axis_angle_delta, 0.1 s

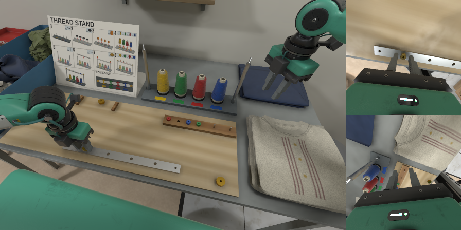R 570 -161 208, -1 1 -100, -83 -56 0, 32. L 318 396 37, 0 0 -100, 7 -100 0, 30. Base. Head 15 50. Camera 129 38 538, 62 15 -77, 25 -97 1

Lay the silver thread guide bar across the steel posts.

right position: -1.8 2.1 -0.4; rotation: 0.00 0.00 1.00 11.3
left position: -0.1 0.2 1.5; rotation: 0.00 0.00 1.00 6.5
base: 0.0 0.0 0.0
head: -0.1 -0.1
